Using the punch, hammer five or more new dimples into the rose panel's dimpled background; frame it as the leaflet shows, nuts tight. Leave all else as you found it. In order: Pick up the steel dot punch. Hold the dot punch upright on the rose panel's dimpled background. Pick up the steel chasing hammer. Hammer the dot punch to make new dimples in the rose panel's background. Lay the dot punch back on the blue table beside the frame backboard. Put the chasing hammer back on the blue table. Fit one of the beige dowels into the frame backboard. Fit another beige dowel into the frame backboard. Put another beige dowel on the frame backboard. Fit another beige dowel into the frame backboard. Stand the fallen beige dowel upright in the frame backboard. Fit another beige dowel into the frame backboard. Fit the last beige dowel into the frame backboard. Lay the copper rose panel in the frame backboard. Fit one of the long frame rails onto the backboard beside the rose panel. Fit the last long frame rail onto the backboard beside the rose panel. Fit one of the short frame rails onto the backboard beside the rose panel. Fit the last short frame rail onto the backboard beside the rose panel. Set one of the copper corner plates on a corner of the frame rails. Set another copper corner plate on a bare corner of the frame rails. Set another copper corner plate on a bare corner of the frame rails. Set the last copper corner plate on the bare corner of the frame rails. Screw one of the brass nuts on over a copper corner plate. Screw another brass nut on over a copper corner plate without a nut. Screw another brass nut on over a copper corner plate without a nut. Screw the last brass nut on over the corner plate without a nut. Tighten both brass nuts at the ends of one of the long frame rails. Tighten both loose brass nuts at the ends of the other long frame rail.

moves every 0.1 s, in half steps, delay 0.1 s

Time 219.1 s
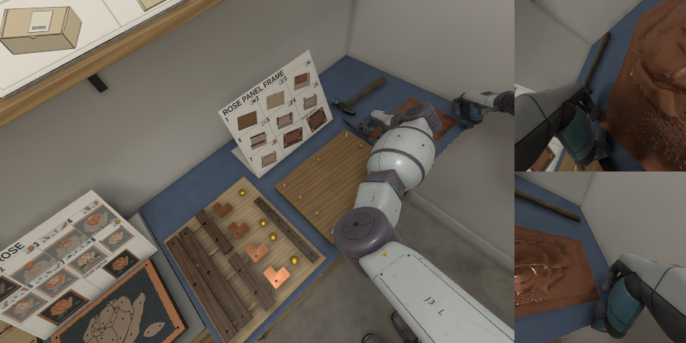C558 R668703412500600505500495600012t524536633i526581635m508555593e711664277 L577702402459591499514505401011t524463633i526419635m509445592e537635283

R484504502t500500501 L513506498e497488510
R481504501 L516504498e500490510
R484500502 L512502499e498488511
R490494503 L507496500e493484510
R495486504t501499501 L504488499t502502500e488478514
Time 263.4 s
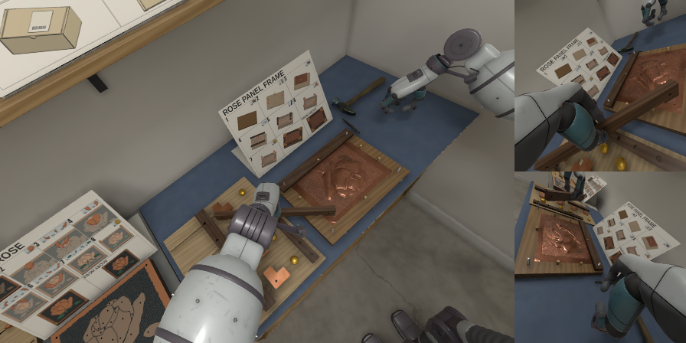C558 R602676408500600500400500503011t524536633i526581635m508554593e687650321 L480671316500600504489504401010t522458653i530427655m506427654e450585182

L424502461502532499500
L428502463502530499500
L436504463506530495500
L440504462510528493500e508518464
L442504461512528493500e511530465
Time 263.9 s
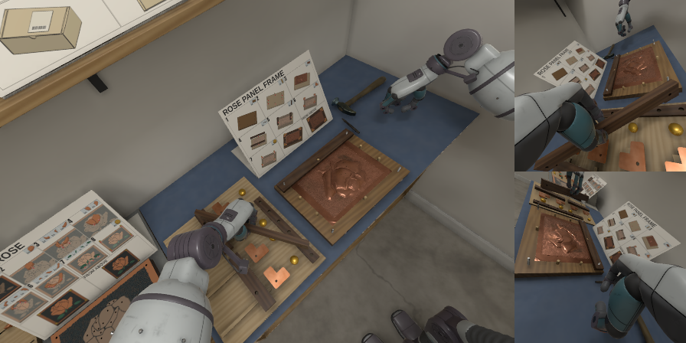C558 R602676408500600500400500503011t524536633i526581635m508554593e687650321 L462671306505599509462510408010t522458653i530427655m506427654e450581173

L438508456514530492500
L433506452517532493500
L428510449516536491500
L425512446515538487500
L426514443514540485500
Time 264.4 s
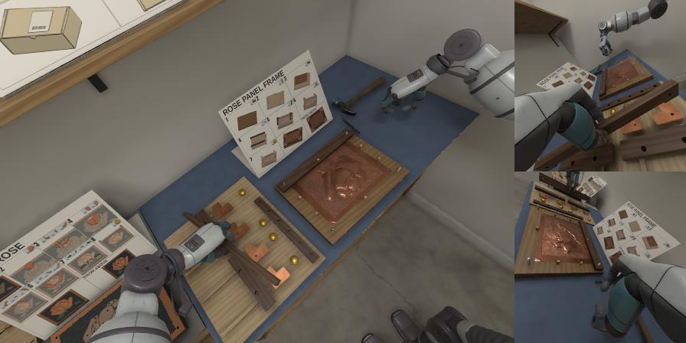C558 R602676408500600500400500503011t524536633i526581635m508554593e687650321 L444673293518596520437527427010t522458653i530427655m506427654e452589169

L427518442514540485500e500532547
L439528450513534483500
L452538461513528483500
L469552475511518482500
L483558487511506482500e522578563
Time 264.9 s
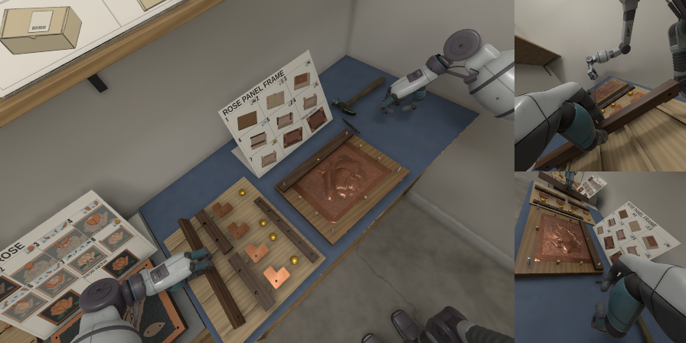C558 R601676408500600500400500503011t524536633i526581635m508554593e687650321 L430681281540588526426548452010t522458653i530427654m506427654e454601184

L496548495505502486500e523566542
L502530499e517536523
L501512502
L500508500
L503510500
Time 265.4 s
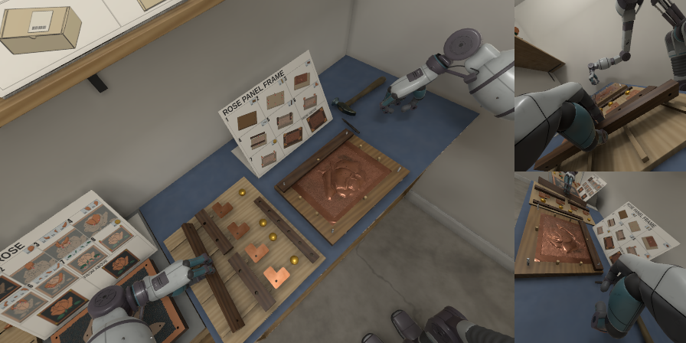C558 R602676408500600500400500503011t524536633i526581635m508554593e687650322 L429688280545585528429553454010t522458653i530427654m506427654e458611191

hold
L500500500
hold
hold
hold
Lt502486496i500509497m500504498
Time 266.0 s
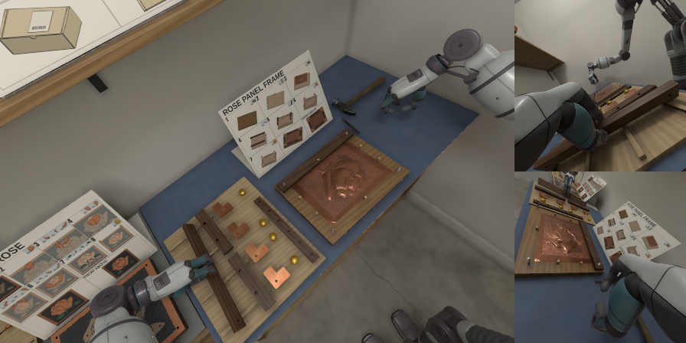C558 R602676408500600500400500503011t524536633i526581635m508554593e687650321 L429689280545585528429553454010t522458653i530427655m506427654e458611191

Lt500498500i500502500m500501500
L500500500t500501500i500499500m500499500
hold
Lt500500499i500499500m500499500
Li500499500m500499500
Lt500503500i500496500m500496500
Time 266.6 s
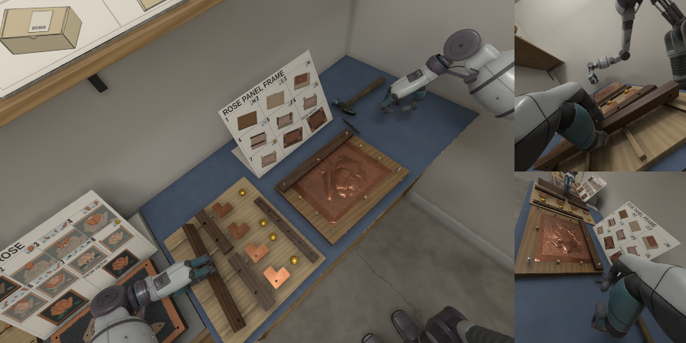C558 R602676408500600500400500503011t524536633i526581635m508554593e687650321 L429689280545585528429553454015t521460653i530425655m506425655e458611191

Lt500504500
hold
Lt500501500
Lt500501500i500498500m500498500
L497502500t500504500i500494500m500495500
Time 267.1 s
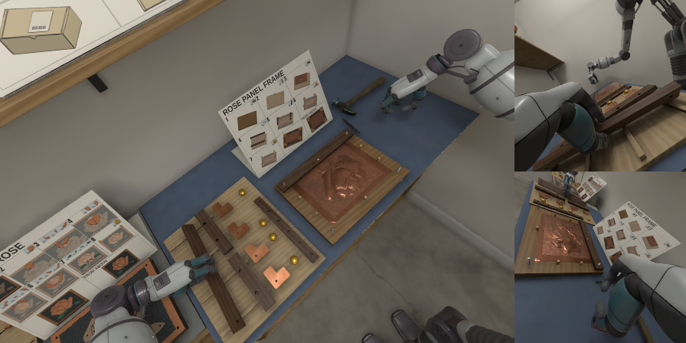C558 R602676408500600500400500503011t524536633i526581635m508554593e687650321 L429689280545585528429553454022t521464653i530422655m506421655e458611191

L495504496t500505500i500494500m500494500
L492506496i500495500
L491506494t500502500
L490504493t501501500
L490504493
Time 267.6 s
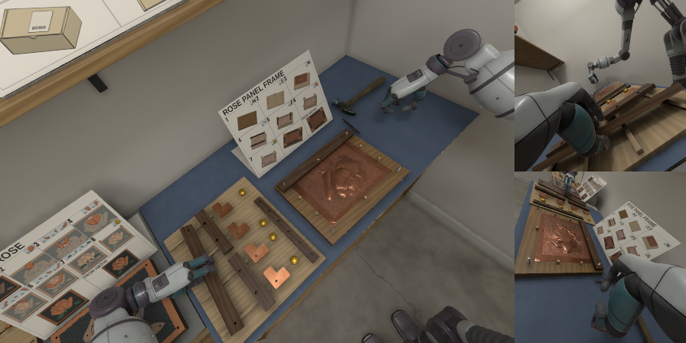C558 R602676408500600500400500503011t524536633i526581635m508554593e687650321 L427691279545585528429553454034t521470653i530415655m506415655e458612193

L491502494
L491502494
L491500494
L491500494t500499500
L488498494
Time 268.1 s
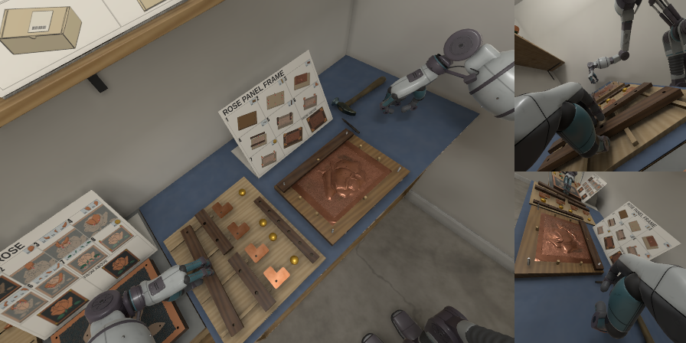C558 R602676408500600500400500503011t524536633i526581635m508554593e687650321 L425691277545585528429553454035t522470653i530415655m506415655e458613195

L490490493t500502500i500497500m500497500
L494472495500500500500t500506500i500494500m500493500
L497460500496500505500t500502500i500498500m500498500
L505462506490500517500t500503500i500497500m500497500
L509472513482500530500t500505500i500495500m500496500e479444441
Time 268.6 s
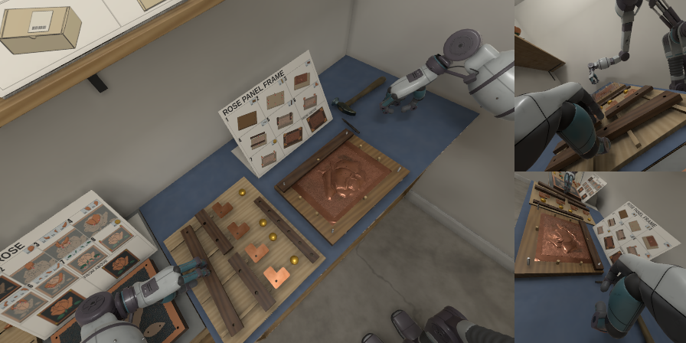C558 R601676408500600500400500503011t524536633i526581635m508554593e687650321 L423685277542587526427550452042t522473653i530411655m506411655e456607189

L513488518475500541500i500495500m500495500e479440448
L514500522473500544500e486448463
L515510521476502542500t500501500
L510508517482502533500
L505508506490500517500
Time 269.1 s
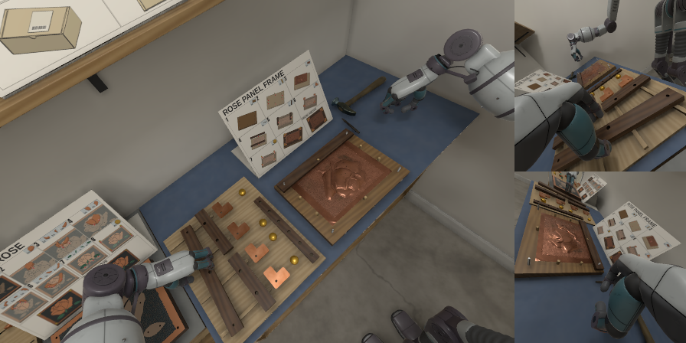C558 R602676408500600500400500503011t524536633i526581635m508554593e687650321 L425685281507600505416509447052t521478653i530406655m506406655e452596181

hold
hold
hold
L512512496500498500500
L520524493
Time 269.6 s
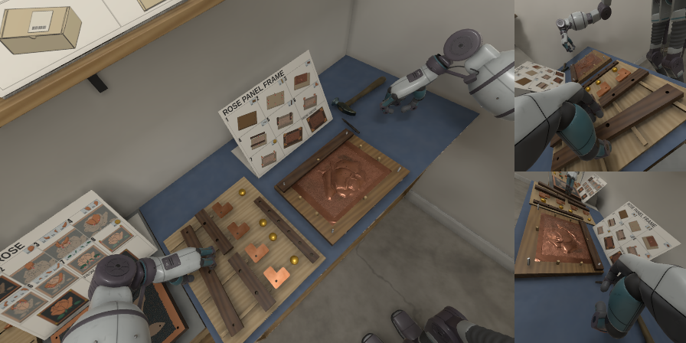C558 R601676408500600500400500503011t524536633i526581635m508554593e687650321 L425685281503600502416503446052t521478653i530406655m506406655e452595180

L516526491
L506520495
L502520499
L500520500
L500512500
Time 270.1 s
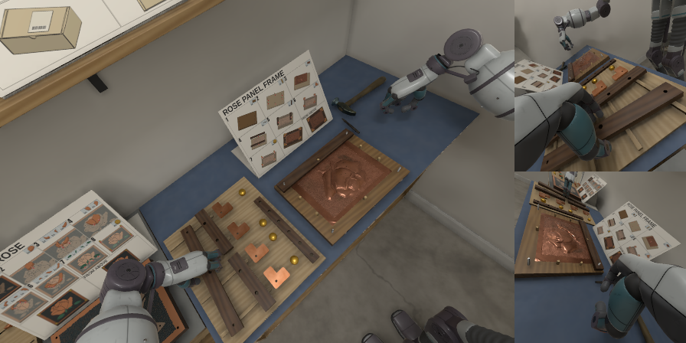C558 R602676408500600500400500503011t524536633i526581635m508554593e687650321 L428692279503600502416503445052t521478653i530406655m506406655e453598179

hold
hold
Lt500496500i500504500m500504500
Lt500494500i500506500m500505500
Li500506500m500505500
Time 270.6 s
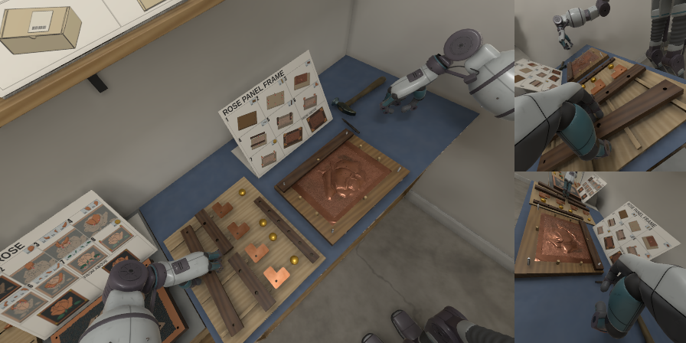C558 R602676408500600500400500503011t524536633i526581635m508554593e687650321 L428693279503600502416503446048t522476653i530408655m506408655e453598179

Lt500495500i500506500m500505500
Lt500496500i500506500m500505500
Lt500496500i500501500m500505500
Lt500499500i500502500m500501500
L500500500t500491498i500507498m500502499
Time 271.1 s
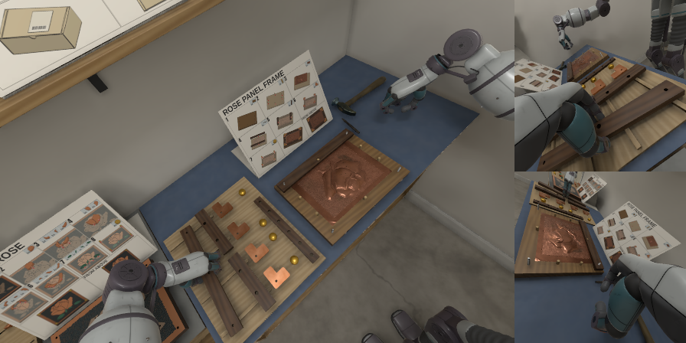C558 R602676408500600500400500503011t524536633i526581635m508554593e687650321 L428693279503600502416503446035t522470653i530415655m506414654e453598179

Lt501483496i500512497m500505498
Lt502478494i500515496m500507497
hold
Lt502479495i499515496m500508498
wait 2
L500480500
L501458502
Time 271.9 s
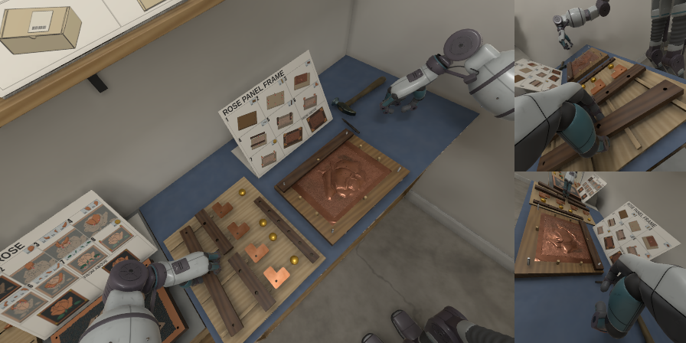C558 R602676408500600500400500503011t524536633i526581635m508554593e687650321 L428692279503600502416503446034t522470653i529415655m506415655e453597179

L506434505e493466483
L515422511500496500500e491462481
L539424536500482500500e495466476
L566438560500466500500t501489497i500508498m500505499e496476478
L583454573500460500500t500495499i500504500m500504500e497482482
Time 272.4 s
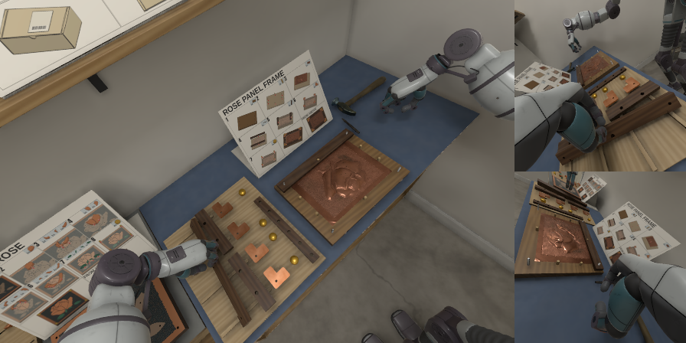C558 R602676408500600500400500503011t524536633i526581635m508554593e687650321 L436673287501600502424502435003t524450648i529430651m506423652e452589173

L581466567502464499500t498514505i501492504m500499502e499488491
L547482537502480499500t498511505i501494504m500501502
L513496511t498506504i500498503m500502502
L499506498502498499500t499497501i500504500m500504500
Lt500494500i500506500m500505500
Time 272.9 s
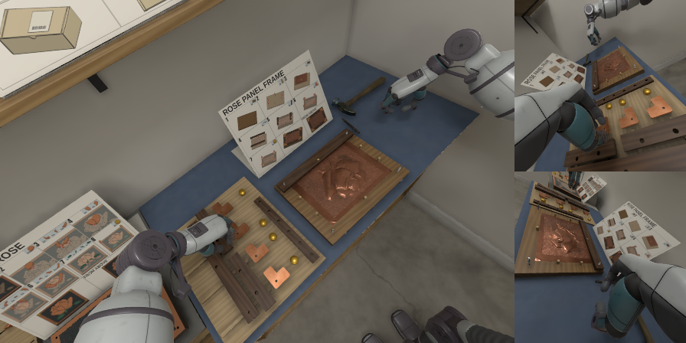C558 R602676408500600500400500503011t524536633i526581635m508554593e687650321 L447669296501600503436503423011t521458653i530427655m506426655e451587172

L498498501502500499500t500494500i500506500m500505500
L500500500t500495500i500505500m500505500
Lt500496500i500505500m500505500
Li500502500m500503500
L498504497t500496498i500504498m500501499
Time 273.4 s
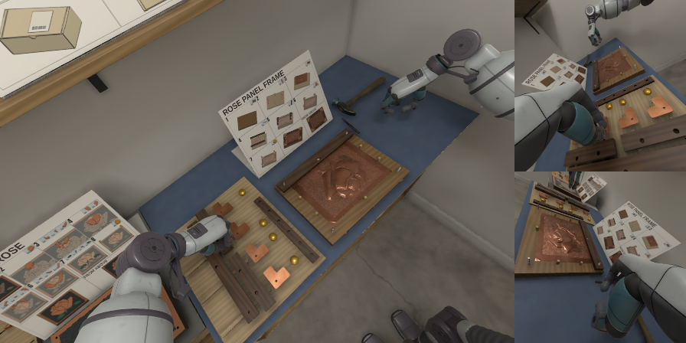C558 R602676408500600500400500503011t524536633i526581635m508554593e687650321 L447669296502600503436504423000t521451653i530434655m506433655e452587172

L489518488500506500500t500503500i500496500m500494500
L479532478500512500500t500516500i500484500m500484500
L474540474500514500500t500522501i500478501m500483500
L472540476500514500500t500520500i500481500m500484500
L472540476500514500500i500488499m500489500
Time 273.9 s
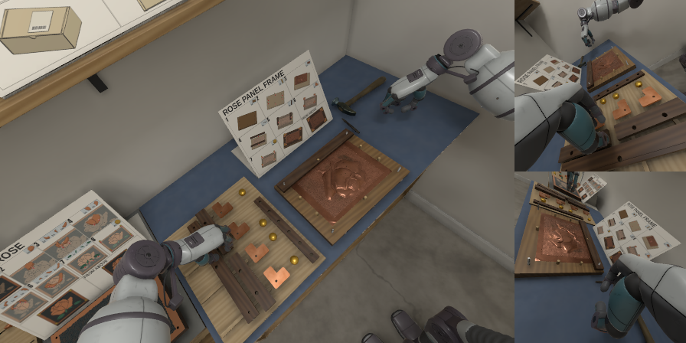C558 R602676408500600500400500503011t524536633i526581635m508554593e687650321 L441677291502600503429504430035t521470654i530414655m506416654e452590173

L474540474498514501500
L474540474498512501500t500502500
L475538476500512500500i500499500
L481532481500510500500
L490526490498506501500
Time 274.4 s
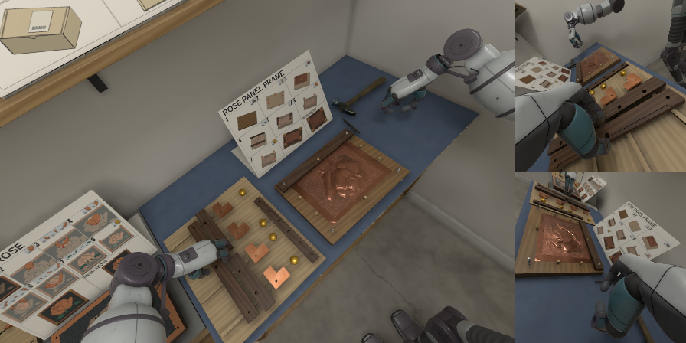C558 R602676408500600500400500503011t524536633i526581635m508554593e687650321 L435687284503600503421504438046t521475653i530409654m506409654e453595175

L496520495
L499516498
L495508496
L490504493e497494500
L486504488e497492500
